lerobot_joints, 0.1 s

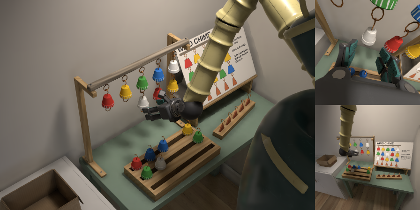R joints 119 5 25 119 17 55 -30, 756 -18 269, 81 12 -58, 14 -99 0, 63. Torso joints 825. Camera -308 685 1403, 63 -42 -66, -55 -83 1
{"j1.pos": 119.2, "j2.pos": 4.7, "j3.pos": 25.4, "j4.pos": 119.1, "j5.pos": 17.5, "j6.pos": 55.4, "j7.pos": -29.7, "grip.pos": 56, "t1.pos": 825.1}

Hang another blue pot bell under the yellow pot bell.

{"j1.pos": 115.2, "j2.pos": 5.5, "j3.pos": 24.1, "j4.pos": 121.3, "j5.pos": 13.6, "j6.pos": 60.6, "j7.pos": -27.7, "grip.pos": 56, "t1.pos": 824.9}
